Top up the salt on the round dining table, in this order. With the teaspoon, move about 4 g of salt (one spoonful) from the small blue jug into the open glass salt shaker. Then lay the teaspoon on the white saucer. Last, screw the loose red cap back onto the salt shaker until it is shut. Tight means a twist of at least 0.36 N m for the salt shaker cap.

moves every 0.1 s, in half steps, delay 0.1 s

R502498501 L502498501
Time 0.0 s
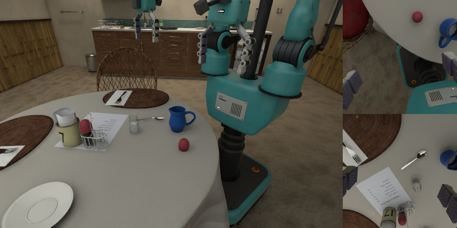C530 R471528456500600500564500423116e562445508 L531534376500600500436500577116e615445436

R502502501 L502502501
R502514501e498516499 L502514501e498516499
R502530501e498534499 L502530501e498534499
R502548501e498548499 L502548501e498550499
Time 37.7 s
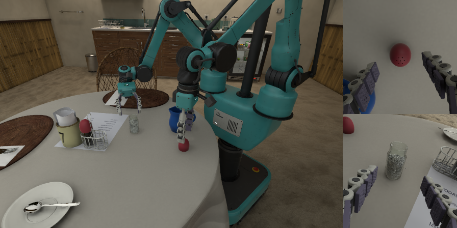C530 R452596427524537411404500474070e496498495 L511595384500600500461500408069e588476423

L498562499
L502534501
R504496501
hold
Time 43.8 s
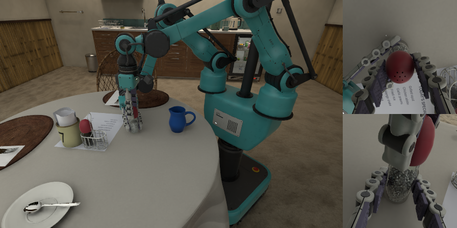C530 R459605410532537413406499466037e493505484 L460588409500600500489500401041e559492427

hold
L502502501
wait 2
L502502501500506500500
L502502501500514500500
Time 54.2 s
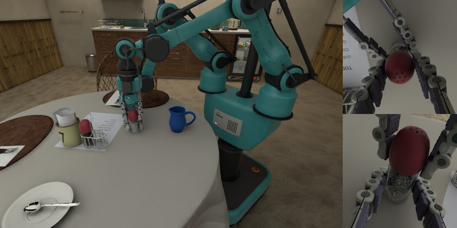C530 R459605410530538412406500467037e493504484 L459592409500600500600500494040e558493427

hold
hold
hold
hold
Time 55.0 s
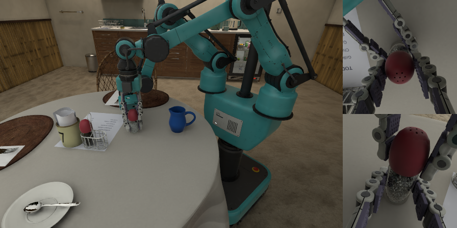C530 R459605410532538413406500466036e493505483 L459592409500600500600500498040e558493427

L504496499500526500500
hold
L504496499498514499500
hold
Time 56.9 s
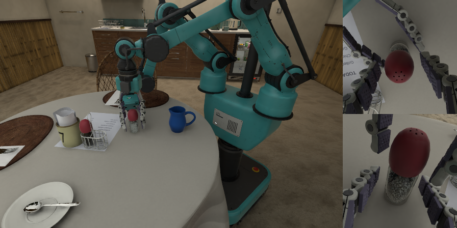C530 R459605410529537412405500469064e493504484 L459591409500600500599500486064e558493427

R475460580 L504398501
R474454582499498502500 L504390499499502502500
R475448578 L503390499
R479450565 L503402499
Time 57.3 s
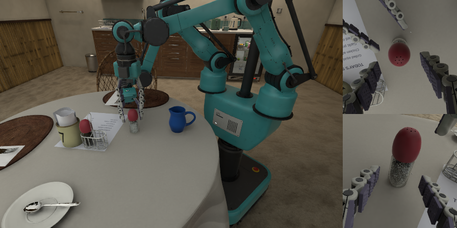C530 R455600422530537412405500467064e494501491 L459577409500600500599500485064e562489428

R489466543 L503436499
R496482520 L503468499500500500500
L503490499
hold
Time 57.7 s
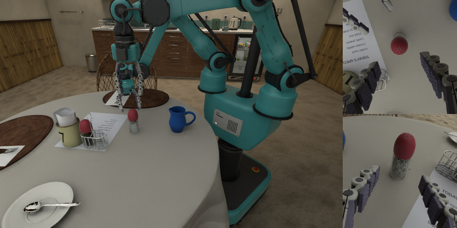C530 R452594431531537412406499467064e496497496 L459565409500600500599500484063e564487428

hold
hold
hold
hold
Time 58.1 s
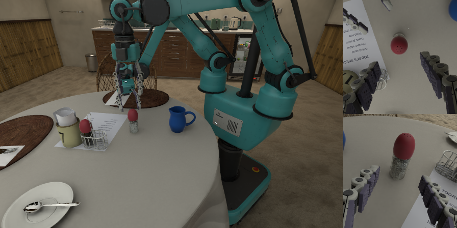C530 R452594431531537412406499467064e496497496 L459564409500600500599500484064e564487428

hold
hold
hold
hold
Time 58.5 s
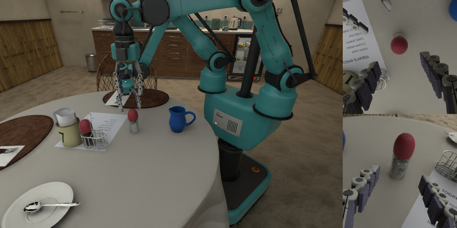C530 R452594431531537412406499467064e496497496 L459564409500600500599500484064e564487428

done
